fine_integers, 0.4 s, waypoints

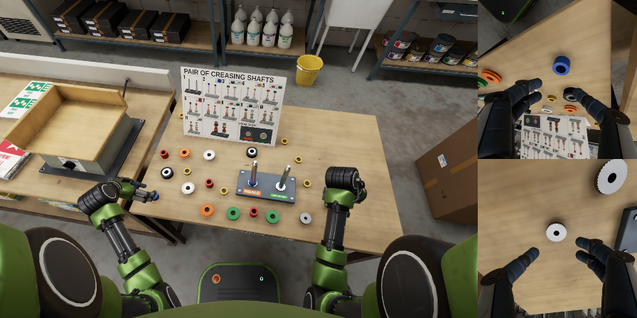R 398 -378 81, 19 -4 -98, 26 97 1, 56, tips 0 -37 145, 12 36 146, -12 36 146. L 435 363 76, 31 -42 -85, 64 75 -14, 47, tips 0 32 146, 12 -31 146, -12 -31 146. Base. Head 0 58. Camera 101 0 857, 52 0 -85, 0 -100 0
39768,-37754,8123,3846,29206,-189,5597,0,-3717,14519,1151,3589,14617,-1152,3591,14630,43491,36326,7597,8663,25145,-4302,4676,0,3243,14566,1152,-3144,14642,-1152,-3141,14626,0,0,0,-6,10187

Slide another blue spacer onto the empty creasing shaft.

39764,-37774,8065,3847,29204,-176,5658,0,-3746,14521,1152,3626,14622,-1151,3717,14632,43449,36285,3094,8581,25138,-4130,3429,0,2682,14548,1151,-2739,14642,-1152,-2737,14627,29,26,-3,1,10186
